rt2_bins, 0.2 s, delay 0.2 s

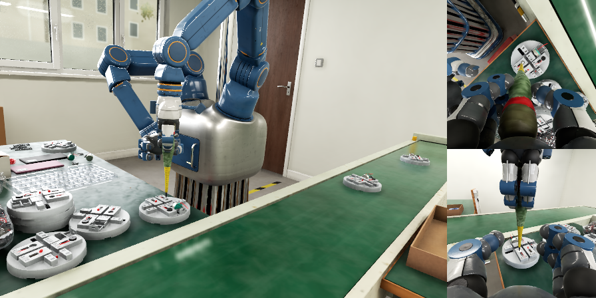R 425 204 134, 46 89 0, 89 -46 0, 48, tips 0 -36 116, 15 34 118, -15 34 118. L 467 288 182, 0 0 -100, 61 80 0, 19, tips 0 24 115, 17 -19 117, -16 -18 116. Camera 929 907 360, -71 -66 -24, -69 72 8

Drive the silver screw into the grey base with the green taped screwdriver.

0 128 128 128 128 128 128 147 128 128 128 128 128 128 128 128 128 129 129 127 128 128 128 246 128 128 128 128 128 128 129 128 127
